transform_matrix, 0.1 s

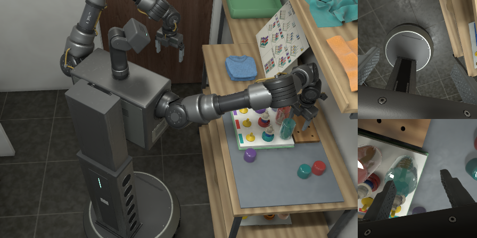R 429 -641 166, 0 1 -100, -41 -91 -1, 68. L 387 -9 286, 0 0 -100, 0 -100 0, 110. Base. Camera -781 -737 1458, 56 32 -76, 52 -85 2
right matrix: 0.913 -0.408 0.005 0.429 -0.408 -0.913 0.005 -0.641 0.002 -0.007 -1.000 0.166; gripper: 0.068
left matrix: 1.000 0.000 -0.001 0.387 0.000 -1.000 -0.001 -0.009 -0.001 0.001 -1.000 0.286; gripper: 0.110
base: 0.000 0.000 0.000

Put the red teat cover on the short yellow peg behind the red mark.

right matrix: 0.913 -0.409 0.003 0.405 -0.409 -0.913 -0.001 -0.690 0.003 -0.001 -1.000 0.166
